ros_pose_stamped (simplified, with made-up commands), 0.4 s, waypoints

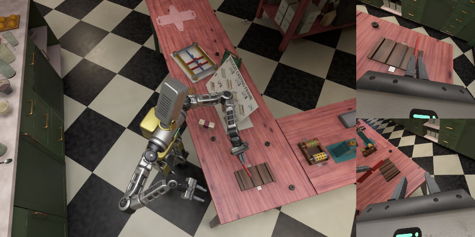R 434 -267 1216, 83 18 -53, 21 -98 0, 46. L 566 68 1110, 65 -48 -59, -60 -80 0, 5. Base. Camera 478 -531 2547, -27 41 -87, 87 49 -3
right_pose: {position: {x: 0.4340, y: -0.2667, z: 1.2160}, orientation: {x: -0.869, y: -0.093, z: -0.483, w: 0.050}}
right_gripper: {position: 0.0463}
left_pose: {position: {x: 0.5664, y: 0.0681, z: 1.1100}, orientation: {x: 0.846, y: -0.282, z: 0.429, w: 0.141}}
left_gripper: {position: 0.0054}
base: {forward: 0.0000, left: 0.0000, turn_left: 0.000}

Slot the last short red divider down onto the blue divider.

right_pose: {position: {x: 0.4337, y: -0.2666, z: 1.2162}, orientation: {x: -0.869, y: -0.093, z: -0.483, w: 0.049}}
left_pose: {position: {x: 0.4837, y: 0.1938, z: 1.1797}, orientation: {x: 0.867, y: -0.165, z: 0.463, w: 0.086}}
left_gripper: {position: 0.0004}
